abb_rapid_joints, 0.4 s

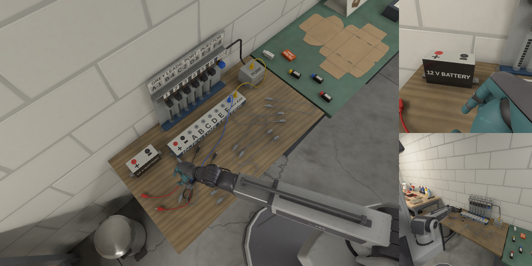R joints -37 74 105 -1 -27 49, 608 460 871, -1 54 -84, 100 0 -1, 12, tips 15 25 122, 15 69 123, 6 36 86, -8 32 78, -18 32 70. Torso joints 696. Base. Camera 305 491 1949, 38 -20 -90, -50 -87 -2
MoveAbsJ [-36.9,73.9,105.4,-1.4,-26.9,49.4], vmax, fine, tool0;
g_MoveTo 12.1;
Set_thumb [15.3,25.4,122.3];
Set_index [14.9,68.7,123.0];
Set_middle [6.2,36.3,86.4];
Set_ring [-8.5,31.5,78.3];
Set_little [-18.2,32.2,70.3];
Set_torso [695.8];
Set_base [0.0,0.0,0.0];

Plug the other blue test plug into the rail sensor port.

MoveAbsJ [-24.0,71.7,88.3,44.5,-37.3,-14.1], vmax, fine, tool0;
g_MoveTo 11.8;
Set_thumb [15.5,25.6,122.2];
Set_index [14.9,68.6,123.0];
Set_middle [5.9,36.0,86.3];
Set_ring [-8.4,30.9,77.2];
Set_little [-17.6,32.4,69.8];
Set_base [-0.1,0.1,0.0];
